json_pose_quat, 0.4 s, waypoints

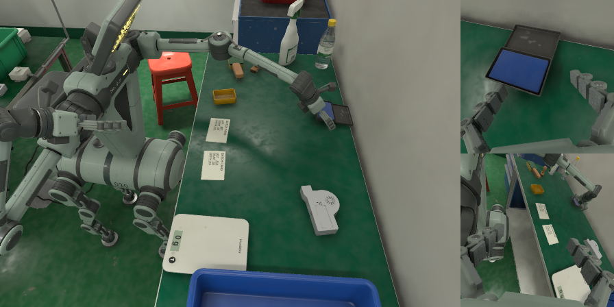R 233 -261 259, 40 72 -56, 91 -29 28, 116. L 829 147 25, 45 35 -82, 59 -81 -2, 116. Camera 665 -781 812, -13 65 -75, 98 20 0
{"right": {"position": [0.233, -0.261, 0.259], "rotation": [0.164, -0.674, -0.571, -0.439], "gripper": 0.116}, "left": {"position": [0.829, 0.147, 0.025], "rotation": [0.104, -0.909, -0.292, -0.280], "gripper": 0.116}}

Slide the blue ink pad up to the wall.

{"right": {"position": [0.237, -0.260, 0.259], "rotation": [0.165, -0.676, -0.571, -0.436]}, "left": {"position": [0.836, 0.150, 0.017], "rotation": [0.080, -0.921, -0.253, -0.287], "gripper": 0.091}}
